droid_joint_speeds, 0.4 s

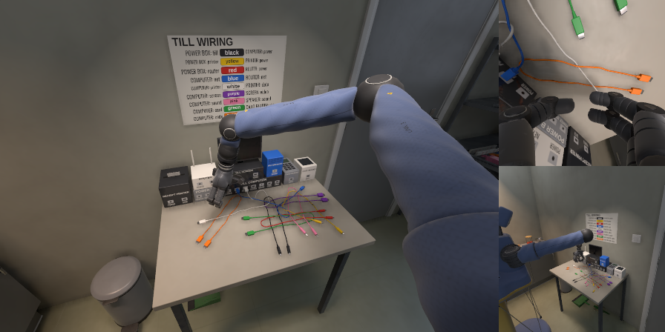R joints 104 32 -113 99 -60 9 14, 820 -99 890, 8 19 -98, -81 59 5, 22, tips 0 -23 159, 15 21 160, -15 21 160. Torso joints 657. Base. Head -17 32. Camera 143 -31 1493, 81 -25 -54, -29 -96 0

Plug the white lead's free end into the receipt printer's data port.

[0.04, -0.23, -0.02, 0.02, 0.04, 0.10, -0.62, 0.86, 0.000, 0.000, 0.000, 0.000, 0.000, 0.000, 0.000, 0.000, 0.000, -0.002, 0.000, 0.000, 0.000, 0.00, 0.00]
